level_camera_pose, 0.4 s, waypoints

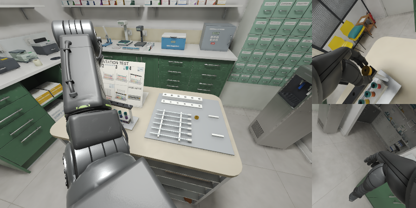R 495 286 -142, 0 100 0, 99 0 13, 81, tips 13 -10 103, 18 89 104, 3 90 105, -11 90 102, -24 88 86. L -378 381 517, 0 100 0, 59 0 81, 27, tips 12 -19 104, 20 -60 105, 5 -59 105, -8 -34 56, -18 -33 50. Base. Head 54 41. Camera 1403, 0 66 76, 100 0 0
R624572215500600500599500513081t500500500i500500500m500500500r500500500l500500500 L405595379500600500559500581027t500500500i500500500m500500500r500500500l500500500 B500500500 E500500

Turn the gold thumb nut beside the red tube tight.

R624572214500600500599500513081 L405595379500600500559500581007t501493499i500505500m500505500r500500499l501500499
